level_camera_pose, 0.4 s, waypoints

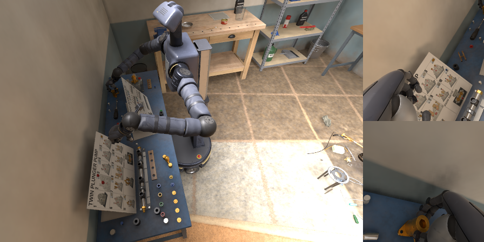R -645 1004 1186, 1 100 0, -98 0 20, 23, tips 15 27 124, 25 65 126, 5 66 125, -10 42 57, -22 41 52. L -308 707 468, 0 100 0, 96 0 -27, 23, tips 17 -21 106, 16 -73 108, 6 -44 74, -10 -40 66, -21 -39 60. Base. Camera 1860, -3 77 63, 100 4 0
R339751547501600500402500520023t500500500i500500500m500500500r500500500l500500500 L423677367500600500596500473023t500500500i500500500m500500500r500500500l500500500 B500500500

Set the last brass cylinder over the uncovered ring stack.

R339744547500600500402500521009t503529489i497484495m500486494 L423677367500600500596500473024t499501501 B501500501
